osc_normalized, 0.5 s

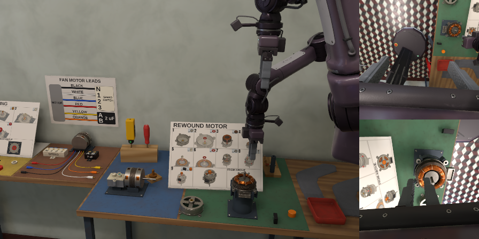R 451 -220 1031, 1 0 -100, -58 82 0, 17. L 342 22 1396, 0 0 -100, 41 -91 0, 110. Base. Camera 20 895 1606, 54 -77 -35, -82 -57 0

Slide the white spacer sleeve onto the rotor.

[-0.066, -0.751, 0.070, 0.000, 0.005, -0.173, 0.57, 0.001, -0.008, 0.000, 0.000, 0.000, 0.000, -1.00, 0.000, 0.000, 0.000]
